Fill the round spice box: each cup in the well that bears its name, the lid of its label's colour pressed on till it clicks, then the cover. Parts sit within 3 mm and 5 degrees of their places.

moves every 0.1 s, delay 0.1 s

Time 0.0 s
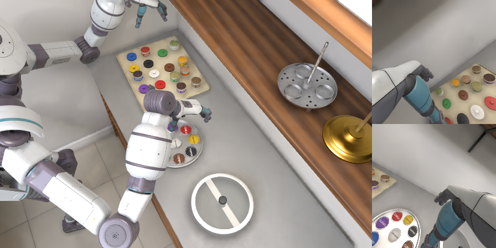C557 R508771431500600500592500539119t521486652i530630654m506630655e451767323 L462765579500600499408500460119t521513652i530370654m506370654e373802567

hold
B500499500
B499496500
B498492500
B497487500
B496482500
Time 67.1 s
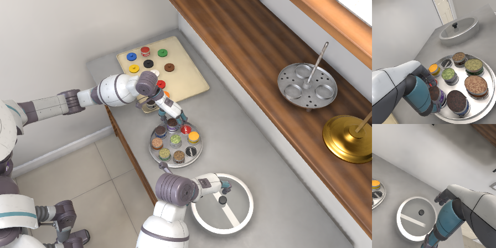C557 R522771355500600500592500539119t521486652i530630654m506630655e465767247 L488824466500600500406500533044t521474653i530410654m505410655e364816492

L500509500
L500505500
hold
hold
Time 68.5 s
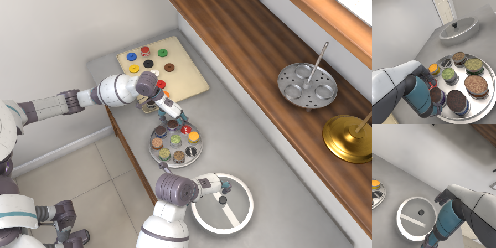C557 R522771355500600500592500539119t521486652i530630654m506630655e465767247 L488823466500600500406500533059t521482653i531402655m505402655e364816492

L490469534500496500500
L485475551500492500500
L482483561500486500500
L481488564500482501500
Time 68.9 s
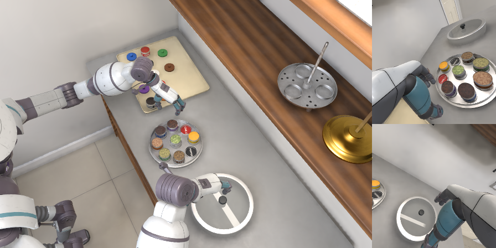C557 R522771355500600500592500539119t521486652i530630654m506630655e465767246 L483811481500600500404500526068t521486653i530397654m505398654e361810498

L481492564500480501500
L481492565500480500500
L481495564501480500500
L480496565501479500500
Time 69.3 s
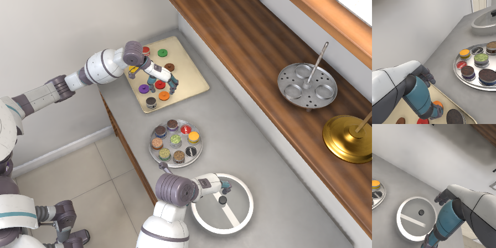C557 R522771355500600500592500539119t521486652i530630654m506630655e465767246 L475808507500600499400500499068t521486653i530397654m505398654e351806504

L481498565501479500500
L481498565501480500500
L481500564501480500500
L481501565501479500500
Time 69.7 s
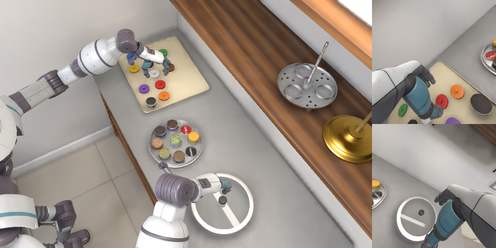C557 R522771355500600500592500539119t521486652i530630654m506630655e465767246 L467807533500600499404500471068t521486653i530397654m505398654e342802509

L481503564501479500500
L481504565501480500500
L481506564501480500500
L481507564501480500500
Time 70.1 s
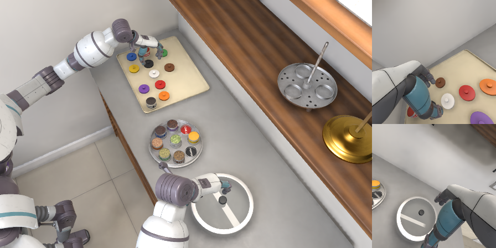C557 R522771355500600500592500539119t521486652i530630654m506630655e465767246 L458808559500600499416499445068t521486653i530397654m505398654e338799511

L482510564502479500500
L483513562502480500500
L486518551501482500500
L489519537501485501500
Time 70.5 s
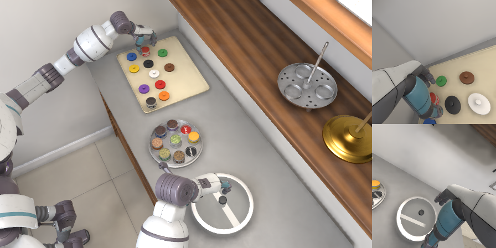C557 R522771355500600500592500539119t521486652i530630654m506630655e465767246 L450812584500600499435499424068t521486653i530397654m505398654e338796513

L494518520502489501500
L498514509502493500500
L500510502502496500500
L501506500
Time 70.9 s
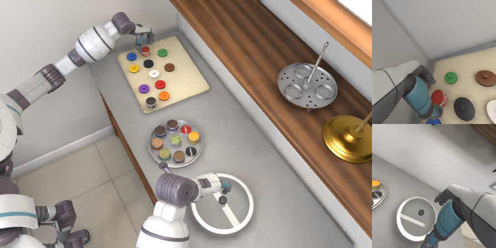C557 R522771355500600500592500539119t521486652i530630654m506630655e465767247 L447819592500600499446499416068t521486653i530397654m505398654e340797513

hold
hold
hold
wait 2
L500508501t500494500i500504500m500504500
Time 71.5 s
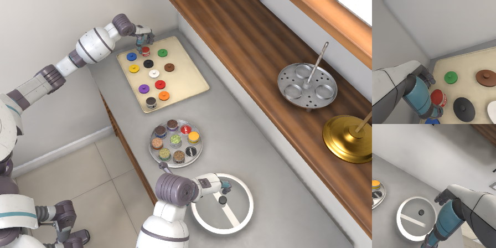C557 R522771355500600500592500539119t521486652i530630654m506630655e465767247 L448820592500600500447500415068t521486653i530397654m505398654e340797512

L499516501t500491500i500507500m500507500
L499519501t500488500i500510500m500510500
L499514501t500489500i500511500m500511500
L500508500t500491500i500511500m500510500
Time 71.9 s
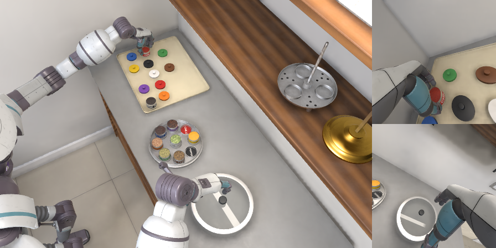C557 R522771355500600500592500539119t521486652i530630654m506630655e465767247 L447825592500600500447500415050t521477653i529406655m505406654e339799511

L500503500t500501500i500499500m500499500
Lt501497499i500500499m501498499
L500502500t501491498i500503499m501500499
Lt501492498
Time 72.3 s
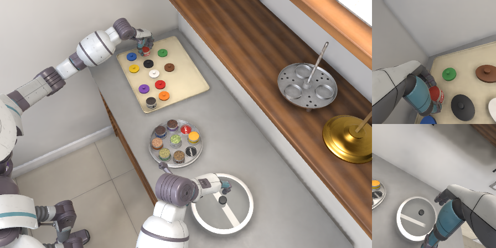C557 R522771355500600500592500539119t521486652i530630654m506630655e465767247 L447826592500600500447500415047t521475653i530408654m506407654e339800511

Lt501490498i500508499m500505499
Lm500506499
hold
Lt500490499
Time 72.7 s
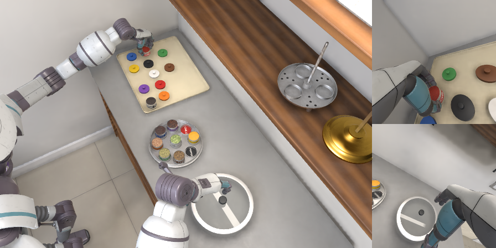C557 R522771355500600500592500539119t521486652i530630654m506630655e465767247 L447826592500600501447500415044t522474653i530409654m506409654e339800511

L500497500m500504499
L500490500
L501479497
L503468493
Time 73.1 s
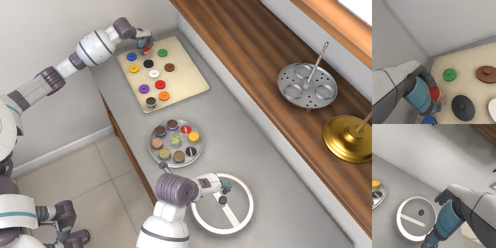C557 R522771355500600500592500539119t521486652i530630654m506630655e465767247 L447824592500600500447500415045t521474653i530409654m506409654e339799511

L508466479500501500500
L516470461499502500500
L523477447499504500500
L525482441500505501500
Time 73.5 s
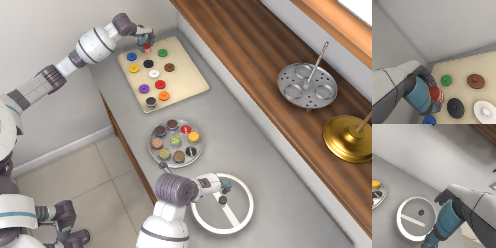C557 R522771355500600500592500539119t521486652i530630654m506630655e465767247 L452812582500600500445500416045t521474653i530409654m506409654e341797512

L525487440500506501500
L525490439499506501500e514507493
L526492439499506500500e516507492
L526493439499506500500
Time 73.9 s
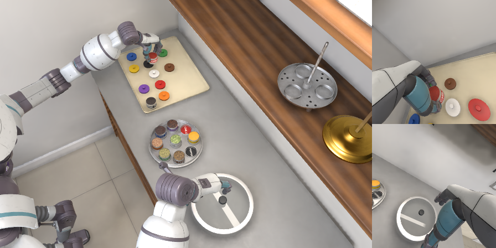C557 R522771355500600500592500539119t521486652i530630654m506630655e465767247 L463806558500600501439501421045t521474653i530409654m506409654e346801509

L526495438499507500500
L526495438499507501500
L526496438499506501500
L526497439499506500500
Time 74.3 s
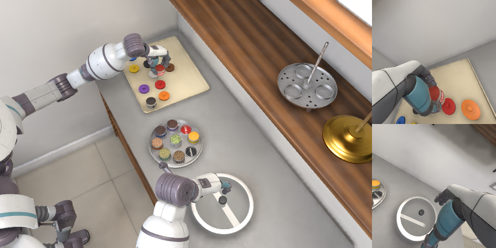C557 R522771355500600500592500539119t521486652i530630654m506630655e465767247 L474804533500600500432500427045t521474653i530409654m506409654e354804505

L525498439500506500500
L525499439500506500500
L525500440500506500500e528505483
L526501439499507500500
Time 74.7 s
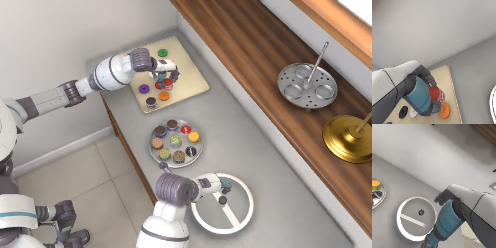C557 R522771355500600500592500539119t521486652i530630654m506630655e465767247 L484803509500600501427500432045t521474653i530409654m506409654e365808498

L526502439499507500500
L525504439499506500500
L525506440500506500500
L525509440500506500500
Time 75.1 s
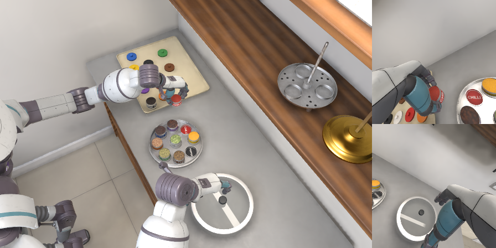C557 R522771355500600500592500539119t521486652i530630654m506630655e465767247 L495805485500600500421500439045t521474653i530409654m506409654e377810490

L522513446499506500500e522506477
L518516457499505500500
L512516473500504500500
L506515486500503499500
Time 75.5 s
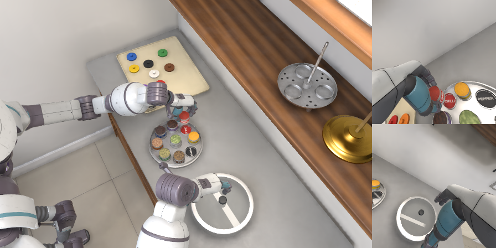C557 R522771355500600500592500539119t521486652i530630654m506630655e465767247 L504810465499600500416499445045t521474653i530409654m506409654e387813481

L501511496
L500507500
L500503500
hold
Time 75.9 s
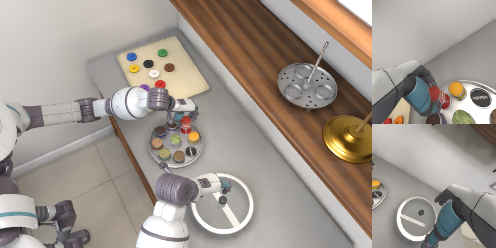C557 R522771355500600500592500539119t521486652i530630654m506630655e465767247 L505814463500600500415500447045t521474653i530409654m506409654e386815479

hold
hold
hold
L500507501
L501514501
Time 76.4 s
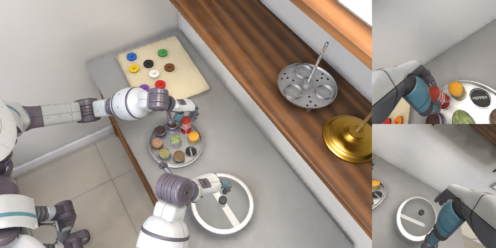C557 R522771355500600500592500539119t521486652i530630654m506630655e465767247 L505814463500600500415500447045t521474653i530409654m506409654e386815478

L500521500
L501521500
L500520500
L500515500
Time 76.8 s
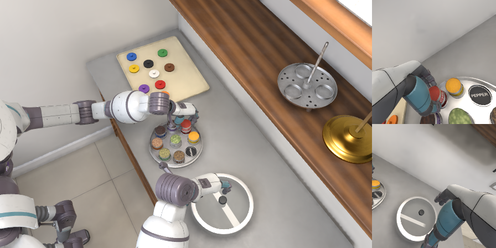C557 R522771355500600500592500539119t521486652i530630654m506630655e465767247 L505822463500600500415500447045t521474653i530409654m506409654e384818477

L500511500
L500509500
hold
hold
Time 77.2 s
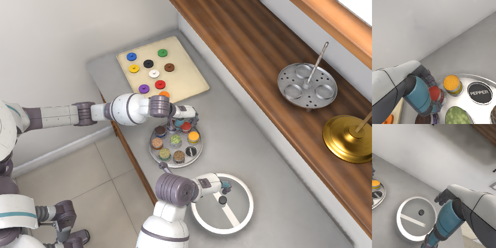C557 R522771355500600500592500539119t521486652i530630654m506630655e465767247 L505827463500600500415500447044t521474653i530409654m506409654e382820477

hold
L500502500t501492499i500505500m500503500
Lt500497500i500502500m500501500
Lt500501500i500499500m500499500
hold
L500500500t500501500i500499500m500499500
L500497500t500501500i500499500m500499500
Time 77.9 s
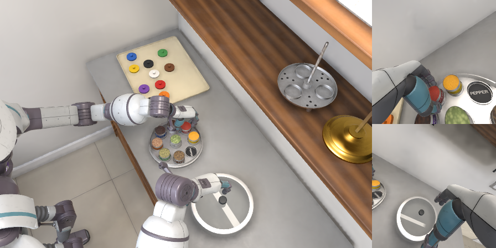C557 R522771355500600500592500539119t521486652i530630654m506630655e465767247 L505827463500600500415500447048t521476653i530408654m505408654e381820476

L500490500t500503500i500497500m500497500
L499484501t500508500i500493500m500493500e505492505
L495474504t500510500i500490500m500491500
L488468510i500493500
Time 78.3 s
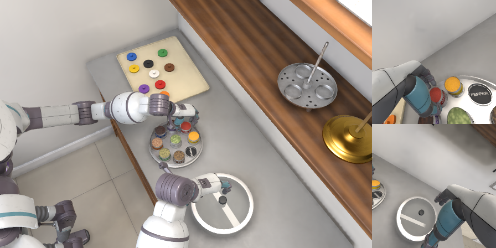C557 R522771355500600500592500539119t521486652i530630654m506630655e465767247 L505823463500600500415500447058t521481653i530403655m505403654e382819477

L476470522
L464478532500500501500
L457487539
L456492540e458497529
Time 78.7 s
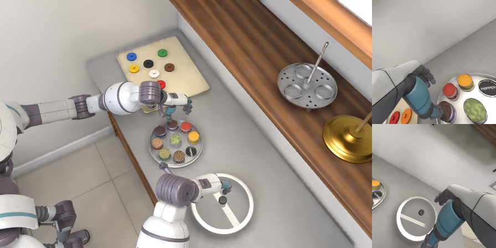C557 R522771355500600500592500539119t521486652i530630654m506630655e465767246 L494812472500600500415501447068t521486653i530398655m505398654e378816484

L455497540
L455500540
L456505540
L457509539
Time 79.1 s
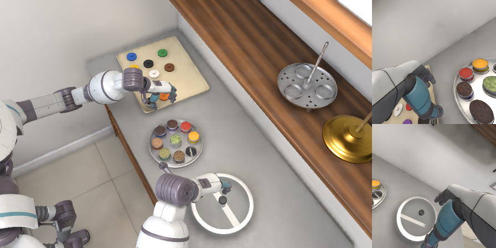C557 R522771355500600500592500539119t521486652i530630654m506630655e465767246 L476810488501600500415501447068t521486653i530398655m505398654e359815494

L464514533
L473517525
L485517514
L493514506
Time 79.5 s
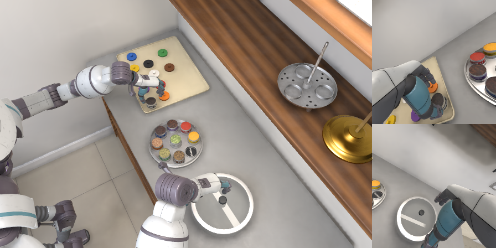C557 R522771355500600500592500539119t521486652i530630654m506630655e465767246 L462816500500600500415500447068t521486653i530398655m505398654e340815499

L498510501
L500506500
hold
L500501500
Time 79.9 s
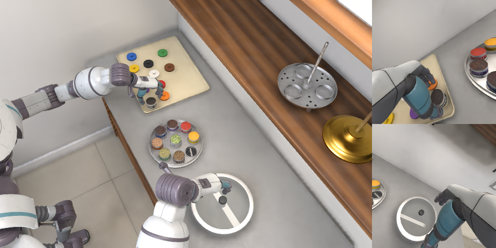C557 R522771355500600500592500539119t521486652i530630654m506630655e465767246 L461820501500600500415500447068t521486653i530398655m505398654e336816499

hold
hold
hold
L500508501t500494500i500504500m500503500
L500515501t500491500i500507500m500507500
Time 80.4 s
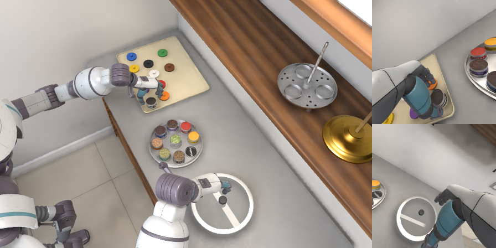C557 R522771355500600500592500539119t521486652i530630654m506630655e465767247 L461820501500600500415500447068t521486653i530398655m505398654e336816499

L500518500t500488500i500510500m500510500
L500514500t500489500i500511500m500511500
L500509500t500491500i500511500m500511500
Lt500499500i500501500m501500500
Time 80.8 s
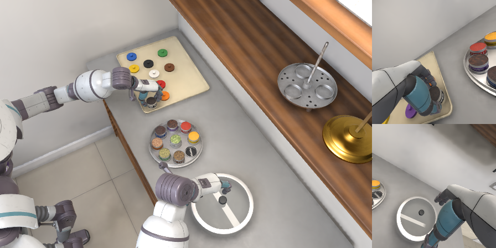C557 R522771355500600500592500539119t521486652i530630654m506630655e465767247 L461826501500600500415500447046t521475654i530409655m505409655e334818498

Lt501495499i499502499m501499499
Lt501490498i499504499m501501499
hold
Lt501489498i500508499m500506499
Li500509499
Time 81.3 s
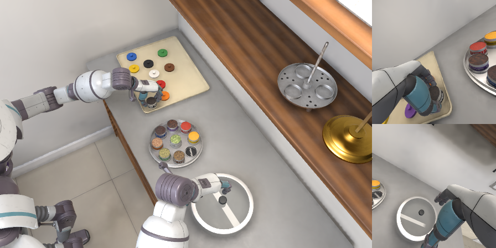C557 R522771355500600500592500539119t521486652i530630654m506630655e465767247 L461826501500600500415500447045t522474653i530409655m506408654e334818497

Lt500489498
hold
L500497500
L500491500
L501480499
L503468496
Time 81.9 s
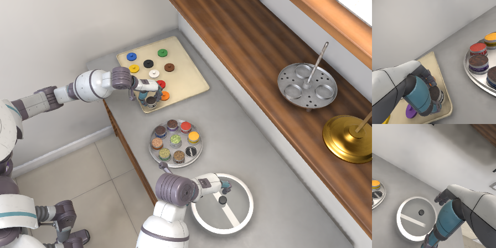C557 R522771355500600500592500539119t521486652i530630654m506630655e465767247 L461824501500600500415500447044t521474653i530410655m506409654e334818498

L511462485500503500500
L522464469500506500500
L531471455500511501500
L535478450500516501500
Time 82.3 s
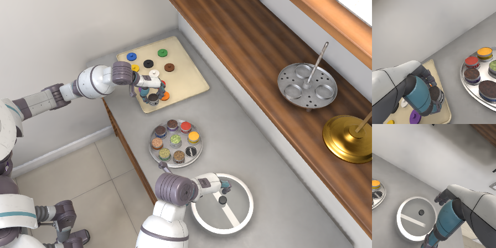C557 R522771355500600500592500539119t521486652i530630654m506630655e465767247 L467810493500600500413500451044t521474653i530410655m506409654e344815499

L535484448500519500500
L535488448499520500500e541495488
L536492447499520500500e541495486
L537494447499520499500
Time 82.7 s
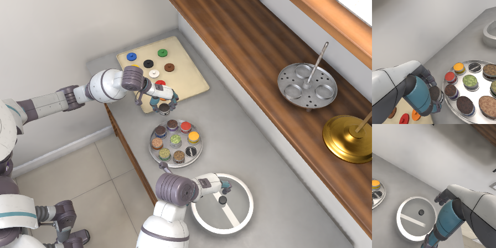C557 R522771355500600500592500539119t521486652i530630654m506630655e465767247 L482804472499600500403499476044t521474653i530410655m506409654e363813495

L537498446500520499500
L537500447500520499500
L536504447499520500500
L536509448499520500500
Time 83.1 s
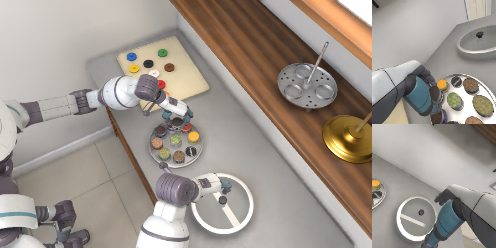C557 R522771355500600500592500539119t521486652i530630654m506630655e465767247 L497803451499600501400499503044t521474653i530410655m506409654e380810488

L532514454499518499500
L526519464499516499500
L516520477499513499500
L507518489499509499500
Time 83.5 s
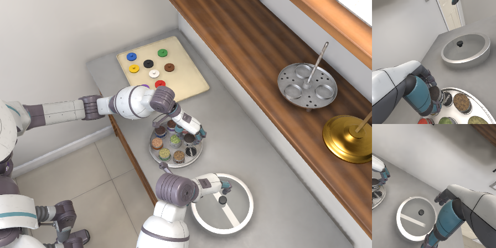C557 R522771355500600500592500539119t521486652i530630654m506630655e465767247 L509809434499600501404499528044t521474653i530410655m506409654e393809479

L502514497499505499500
L500509500
L500504501
hold
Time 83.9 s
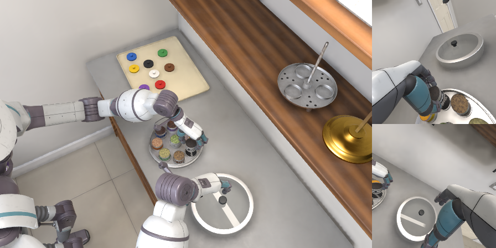C557 R522771355500600500592500539119t521486652i530630654m506630655e465767247 L510814432500600500406500534044t521474653i530410655m506409654e393811477

hold
hold
L500507500
L501514500
L501521500
